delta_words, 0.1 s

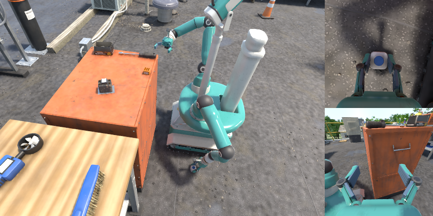R 28 722 1231, -41 7 -91, -91 -2 41, 96. L 327 1466 680, -50 86 -4, -8 0 100, 43. Camera 1496, 3 74 67, 100 -5 0

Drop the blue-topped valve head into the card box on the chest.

R up 1 L right 0 tipaway 0 close 6
